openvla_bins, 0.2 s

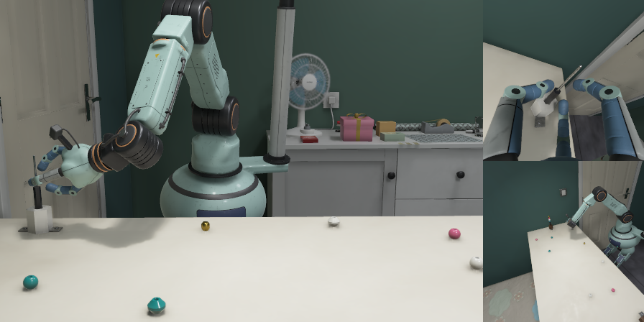R -422 37 1051, -88 27 38, 33 -22 92, 35, tips 0 -25 146, 22 13 146, -22 12 146. Base. Camera 349, -1 -98 -19

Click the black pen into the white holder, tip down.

127 128 127 113 167 106 64 128 128 128 128 128 128 128 128 128 128 128 128
